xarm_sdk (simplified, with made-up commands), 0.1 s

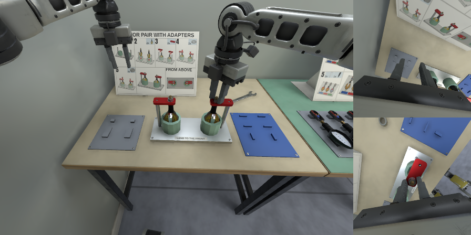R 505 -64 158, 0 0 -100, -72 -70 0, 25. L 586 284 212, 0 0 -100, 29 -96 0, 39. Base. Head 8 44. Camera 121 12 423, 71 10 -70, 14 -99 0
right.set_servo_cartesian([505.1, -64.4, 158.0, -179.9, 0.1, -45.9])
right.set_gripper_position(193)
left.set_servo_cartesian([586.0, 284.0, 211.8, 179.9, 0.2, 16.6])
left.set_gripper_position(299)
base.move(0.0, 0.0, 0.0)
head.move(8.3, 44.1)

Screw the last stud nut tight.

right.set_servo_cartesian([505.1, -64.4, 158.0, -179.9, 0.1, -18.4])
base.move(-0.1, 0.0, 0.0)
head.move(8.1, 44.0)
